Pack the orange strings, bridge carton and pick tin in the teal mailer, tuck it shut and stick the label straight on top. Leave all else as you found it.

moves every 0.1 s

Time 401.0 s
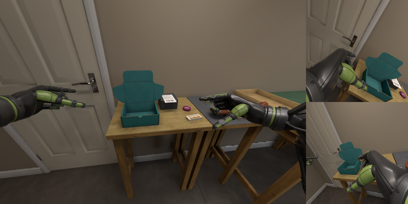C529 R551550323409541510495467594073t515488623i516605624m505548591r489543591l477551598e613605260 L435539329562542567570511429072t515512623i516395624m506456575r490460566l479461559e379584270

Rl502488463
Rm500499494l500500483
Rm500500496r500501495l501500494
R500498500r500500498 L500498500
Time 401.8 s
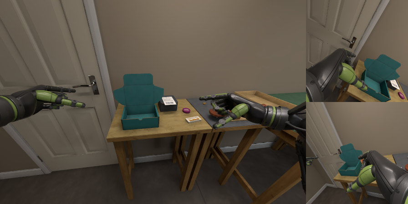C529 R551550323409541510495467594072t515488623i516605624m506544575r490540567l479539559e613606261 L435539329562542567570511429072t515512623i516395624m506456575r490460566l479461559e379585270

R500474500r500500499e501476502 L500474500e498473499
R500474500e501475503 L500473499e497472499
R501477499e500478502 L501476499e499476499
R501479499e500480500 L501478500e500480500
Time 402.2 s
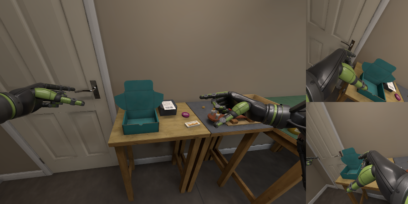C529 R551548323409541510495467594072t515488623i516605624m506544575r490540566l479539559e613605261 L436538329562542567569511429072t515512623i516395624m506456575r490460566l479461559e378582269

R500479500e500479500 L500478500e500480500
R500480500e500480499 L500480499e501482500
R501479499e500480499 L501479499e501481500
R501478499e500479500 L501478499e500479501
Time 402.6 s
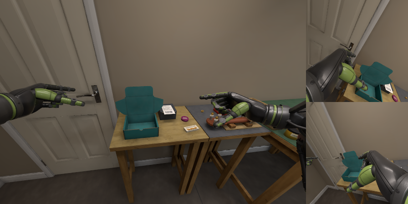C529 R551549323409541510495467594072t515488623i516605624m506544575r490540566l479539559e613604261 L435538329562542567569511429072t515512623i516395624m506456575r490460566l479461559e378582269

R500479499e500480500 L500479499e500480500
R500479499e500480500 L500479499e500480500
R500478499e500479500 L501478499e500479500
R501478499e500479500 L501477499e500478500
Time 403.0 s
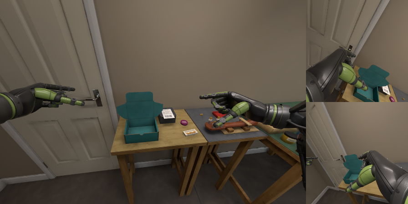C529 R551548323409541510495467594072t515488623i516605624m506544575r490540566l479539559e613604261 L435538329562542567570511429072t515512623i516395624m506456575r490460566l479461559e378581269

R501479499e500479500 L501478499e500480500
R501478499e500479500 L500478499e500480500
R500478499e500479500 L500479499e500480500
R500479499e500480500 L500480499e501481500
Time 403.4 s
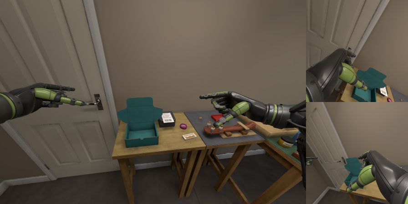C529 R551548323409541510495467594072t515488623i516605624m506544575r490540566l479539559e613605261 L435538329562542567570511429072t515512623i516395624m506456575r490460566l479461559e378582269

R500480499e500481500 L501479499e500481500
R501480499e500481499 L501479499e501481500
R501483499e499483497 L500482498e503486501
R500488498e499488496 L500488498e504492502
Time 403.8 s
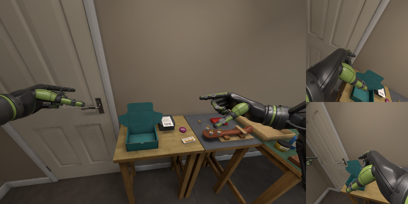C529 R551550323409541510495467594072t515488623i516605624m506544575r490540566l479539559e613605261 L435539329562542567570511429072t515512623i516395624m506456575r490460566l479461559e378584269

R500494498 L501494499
hold
hold
hold
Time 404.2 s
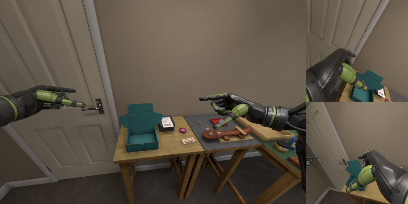C529 R551550323409541510495467594072t515488623i516605624m506544575r490540566l479539559e613605260 L435539329562542567570511429072t515512623i516395624m506456575r490460566l479461559e379584269

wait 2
R500498499
R498497497500499502500
R495495494499497504500e501498499
R493492491497495506500e504496498
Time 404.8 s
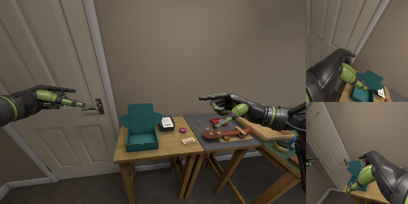C529 R550549322408539508494467594072t515488623i516605624m506544575r490540566l479539559e613605260 L435539329562542567570511429072t515512623i516395624m506456575r490460566l479461559e379584269

R490488489496494508500e505494499
R488486486495492510500e505494499
R487483484493490512500e505494499
R487481482491489515500e506493497
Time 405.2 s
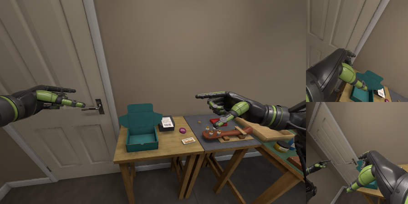C529 R545543317403525494487474596072t515488623i516605624m506544575r490540566l479539559e615602259 L435539329562542567570511429072t515512623i516395624m506456575r490460566l479461559e379584269

R487478480489488517500e508492496
R488476479486487518500e508491497
R491474479482486520500e509490496
R494472482479485522500e510490494
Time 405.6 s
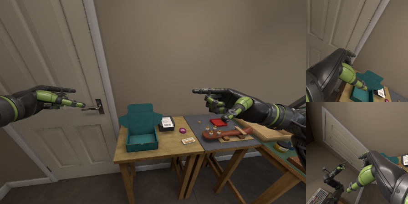C529 R540534309403500476476486596072t515488623i516605624m506544575r490540566l479539559e619598258 L435539329562542567570511429072t515512623i516395624m506456575r490460566l479461559e379584269

R498471486476485523500e510489494
R502471491472485524500e510488493
R506473496468486525500e510488492
R510475504465486525500e511488491
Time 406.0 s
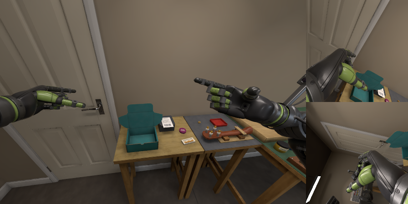C529 R540519304421449466454514587072t515488623i516605624m506544575r490540566l479539559e623593255 L435539329562542567570511429072t515512623i516395624m506456575r490460566l479461559e379584269

R513480512462487526500e510487491
R516486521459489526500e510486490
R519495529457490527500e510486489
R521504535455491527500e510487488
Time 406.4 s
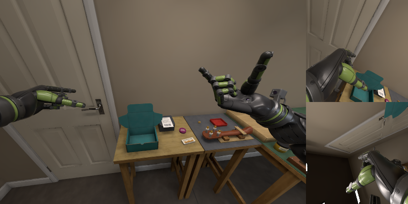C529 R548511314453412499430537561072t515488623i516605624m506544575r490540566l479539559e627587251 L435539329562542567570511429072t515512623i516395624m506456575r490460566l479461559e379584270

R522515539453493526500e509486488
R522527540452496526500
R523538539451498526500
R523549534451500526500e508485486 L500499498
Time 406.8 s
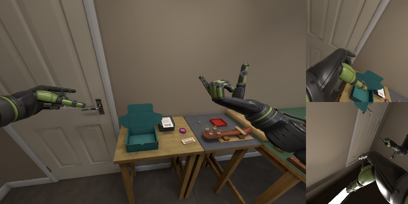C529 R558521332483417553413538532072t515488623i516605624m506544575r490540566l479539559e631581245 L435539329562542567570511429072t515512623i516395624m506456575r490460566l479461559e379584270

R522558527451502525500e507487486
R520565519451504524500
R519568509453506523500
R518569499455508522500
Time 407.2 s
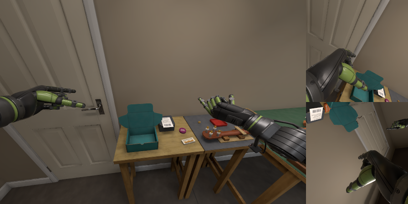C529 R570553345512480597402515515072t515488623i516605624m506544575r490540566l479539559e634576240 L435539329562542567570511429072t515512623i516395624m506456575r490460566l479461559e379584270

R516568489456509520500
R513565481458509518500e504486488
R511559475461509516500
R509552470464510515500
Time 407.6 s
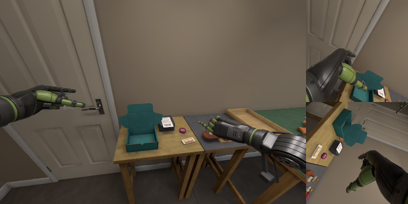C529 R576584338522544587403499525072t515488623i516605624m506544575r490540566l479539559e635571234 L435539329562542567570511429072t515512623i516395624m506456575r490460566l479461559e379584270

R506546467467510513500
R505539467470509511500e502492491
R503532467473508510500
R502524470477508508500
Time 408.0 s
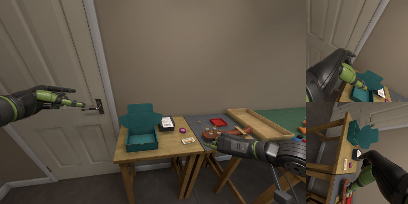C529 R578601324521578559408496538072t515488623i516605624m506544575r490540566l479539559e636568229 L435539329562542567570511429072t515512623i516395624m506456575r490460566l479461559e379584270

R501519473480506506500
R500514478485505505500
R500509484489504504500
R500505489493502502500
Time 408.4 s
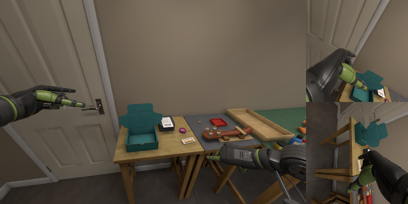C529 R578610313517592535412499547072t515488623i516605624m506544575r490540566l479539559e636567227 L435539329562542567570511429072t515512623i516395624m506456575r490460566l479461559e379584270

R500502494496501501500
hold
R500499500
hold
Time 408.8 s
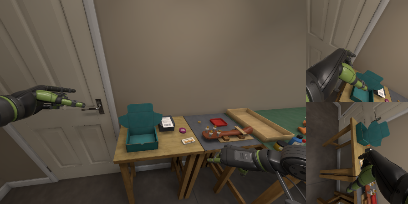C529 R578611310516594529412500548072t515488623i516605624m506544575r490540566l479539559e636567227 L435539329562542567570511429072t515512623i516395624m506456575r490460566l479461559e379584270

hold
hold
hold
R500498499
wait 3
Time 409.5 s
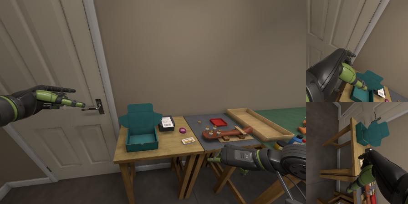C529 R578611311516594530412500548072t515488623i516605624m506544575r490540566l479539559e636567227 L435539329562542567570511429072t515512623i516395624m506456575r490460566l479461559e379584270

B502503497
B506512490
B513524479
B520536469
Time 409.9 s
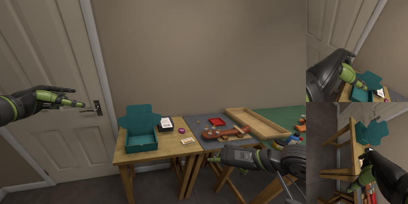C529 R578611311516594530412499548072t515488623i516605624m506544575r490540566l479539559e633567228 L435538329561542567570512429072t515512623i516395624m506456575r490460566l479461559e376584273

B526545460
B529550455
B530553453
B530552454
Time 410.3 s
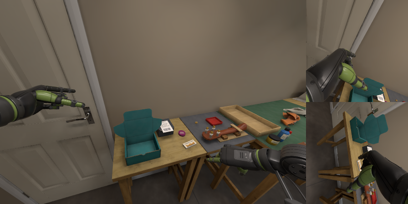C529 R578610311516594530412500548072t515488623i516605624m506544575r490540566l479539559e634567227 L435539330562541567570511429072t515512623i516395624m506456575r490460566l479461559e377584274

B528548457
B523540464
R503500498 B517530473
B510518483
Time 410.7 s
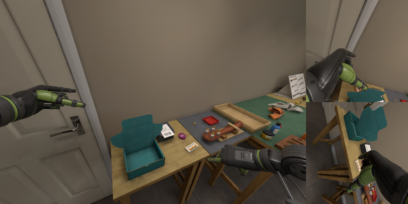C529 R579610310517594529412500548072t515488623i516605624m506544575r490540566l479539559e638567225 L436540329562542567569511429072t515512623i516395624m506456575r490460566l479461559e380583268

hold
hold
hold
hold
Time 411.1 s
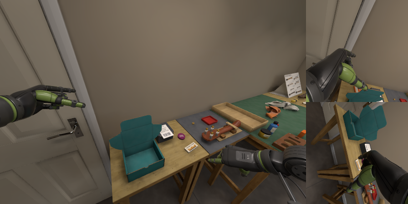C529 R578611310516594530412500548072t515488623i516605624m506544575r490540566l479539559e636567227 L436539329561542567569512429072t515512623i516395624m506456575r490460566l479461559e378583270

hold
hold
hold
hold
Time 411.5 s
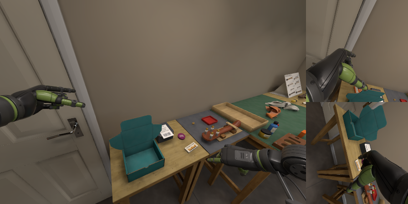C529 R578611310516594530412500548072t515488623i516605624m506544575r490540566l479539559e637567227 L435539329562542567570511429072t515512623i516395624m506456575r490460566l479461559e379584269

hold
Lt499507497i506493497
Lt499508497
Li505491496
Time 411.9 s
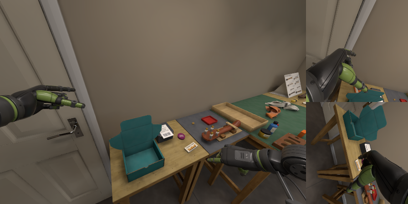C529 R578611310516594530412500548072t515488623i516605624m506544575r490540566l479539559e636567227 L435539329562542567570511429079t514517621i520390622m506456575r490460566l479461559e379584270

Li502494498
Li501497499
Li501498499
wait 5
L500498498
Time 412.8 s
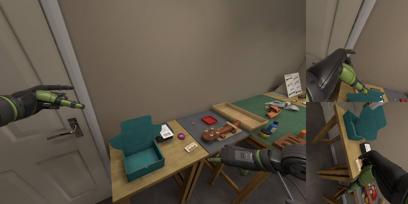C529 R578611310516594530412500548072t515488623i516605624m506544575r490540566l479539559e636567227 L435539329562542567570511429086t514520620i522383619m506456575r490460566l479461559e379584270

hold
hold
hold
L499501507501504502500
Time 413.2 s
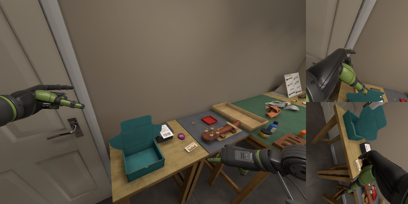C529 R578611310516594530412500548072t515488623i516605624m506544575r490540566l479539559e636567227 L435539329562542567569512429086t514520620i522383619m506456575r490460566l479461559e379583270

L499503515501508506500
L503511520502514510500
L509520521504520513500
L511524524507522516500
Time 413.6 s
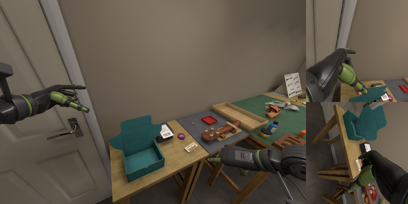C529 R578611310516594530412500548072t515488623i516605624m506544575r490540566l479539559e636567227 L438546338569550553547524415086t514520620i523383619m506456575r490460566l479461559e383592270

L511524525509522518500
L512525524510522518500
L513526521512522518500
L514528518514521518500
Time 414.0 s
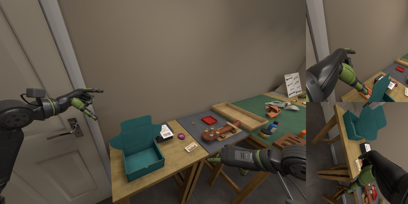C529 R578611310516594530412500548072t515488623i516605624m506544575r490540566l479539559e636567227 L443557348568562539508546412086t514520620i523383619m506456575r490460566l479461559e387600270

L515530516515521517500
L517532514516520517500
L517533512517519517500
L517534510519518516500
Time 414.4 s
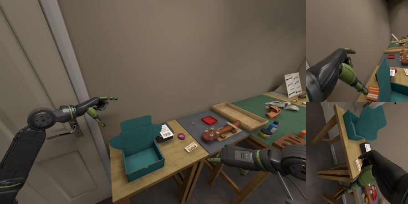C529 R578611310516594530412500548072t515488623i516605624m506544575r490540566l479539559e636567227 L449570353563569535475561425086t514520620i523383619m506456575r490460566l479461559e391606271

L517535510520518516500e518518505
L517537510520518516500e520517507
L517537511521518516500
L516537512521517516500
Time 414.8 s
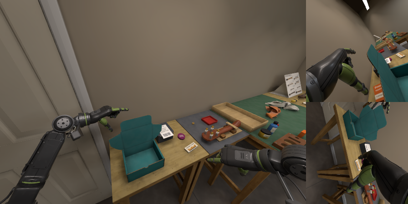C529 R578611310516594530412500548072t515488623i516605624m506544575r490540566l479539559e636567227 L457589360556572541439569460086t514520620i523383619m506456575r490460566l479461559e399613273

L515536512521516516500
L514536513521517516500
L513537513521517515500
L513537513521517515500
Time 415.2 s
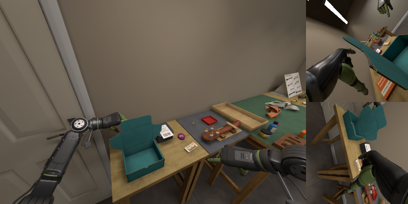C529 R578611310516594530412500548072t515488623i516605624m506544575r490540566l479539559e636567226 L463605366551570550419559498086t514520620i523383619m506456575r490460566l479461559e406616278

L513537512521517516500
L512537511521518516500
L512537510520518516500
L512536509519519516500
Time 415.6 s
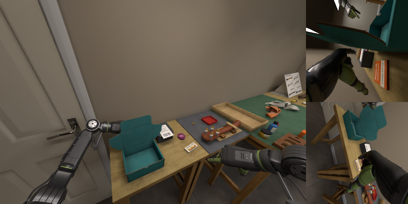C529 R578611310516594530412500548072t515488623i516605624m506544575r490540566l479539559e636567226 L469621371549566557413534535086t514520620i523383619m506456575r490460566l479461559e413616284

L512536507518520516500
L511535506516520514500
L510531505514519513500
L507523503510515510500
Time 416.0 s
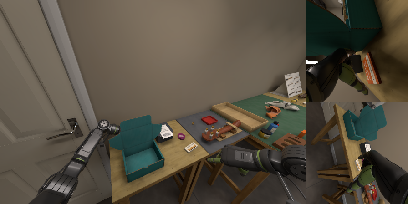C529 R578611310516594530412500548072t515488623i516605624m506544575r490540566l479539559e636567226 L474636374553563557423506564086t514520620i523383619m506456575r490460566l479461559e419614292

L504515501507510507500
L501507500
L500501500501501501500
hold
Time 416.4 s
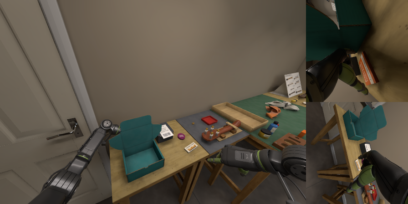C529 R578611310516594530412500548072t515488623i516605624m506544575r490540566l479539559e636567226 L475639374553563556427500569086t514520620i523383619m506456575r490460566l479461559e421612294

hold
L501504503
L503508507
L503511507
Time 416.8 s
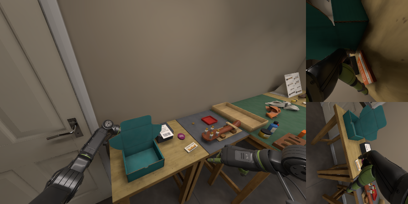C529 R578611310516594530412500548072t515488623i516605624m506544575r490540566l479539559e636567226 L476642377554563556428500569086t514520620i523383619m506456575r490460566l479461559e423612295

L502512504
L500510501
L500506500
Li500501501
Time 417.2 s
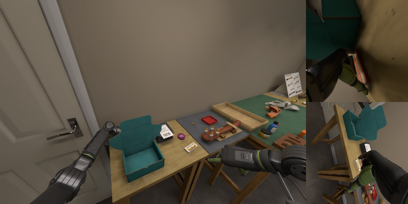C529 R578611310516594530412500548072t515488623i516605624m506544575r490540566l479539559e636567226 L476645378554563556427501569086t514520620i521382619m506456575r490460566l479461559e425612296

Li500505503
Li502505503
Li503505502
Lt501487504i494514505
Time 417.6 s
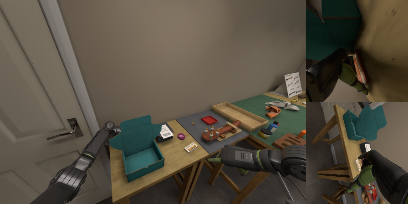C529 R578611310516594530412500548072t515488623i516605624m506544575r490540566l479539559e636567226 L477645377554563556428501569085t514520620i521385620m506456575r490460566l479461559e425612297

Li494514505
L499500500501500501500i495516505
L499500499t501495502i499511503m500500499r500500499
Lt501490504i500516504m500500497r500500497l500499498
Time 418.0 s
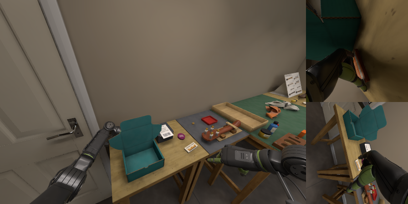C529 R578611310516594530412500548072t515488623i516605624m506544575r490540566l479539559e636567226 L477646377554563556428500569072t513513622i515396624m506456574r490460566l479461559e425612296

Lt502484505i501520504l501500497
Lt502483504m500500497r500500497l501500497
Lm500500497r500500497l501500498
Lm500500497r500500497l500500498
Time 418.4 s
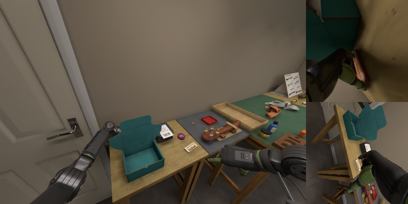C529 R578611310516594530412500548072t515488623i516605624m506544575r490540566l479539559e636567226 L477645378553563556428500569069t513511623i515399625m506456570r490460562l479461556e425612297

Lm500500497r500500497l500500498
hold
Lm500500497r500499497l500499498
hold
Lm500500497r500499497l500499498
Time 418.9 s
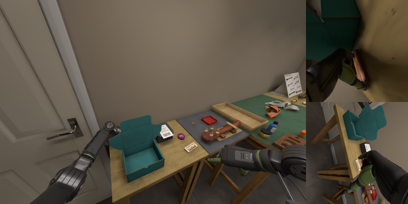C529 R578611310516594530412500548072t515488623i516605624m506544575r490540566l479539559e636567226 L477645378554563556428500569069t513511623i515399625m506456566r490459558l479460553e425612297

hold
Lm500500497r500499498l500499499
hold
hold
L498496499i501516503m500499499r499499499l500499499
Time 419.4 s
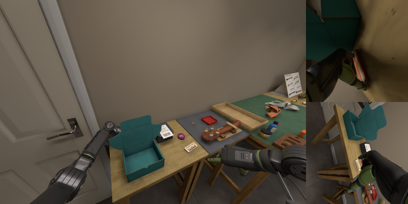C529 R578611310516594530412500548072t515488623i516605624m506544575r490540566l479539559e636567226 L477645378554563556428500569069t513511623i515399625m506456563r490458556l478459552e425612297

L497492499
L491486498499498502500
L483482496498497505500t503486503i500516500r500499500
L471481494498495509500i500507499
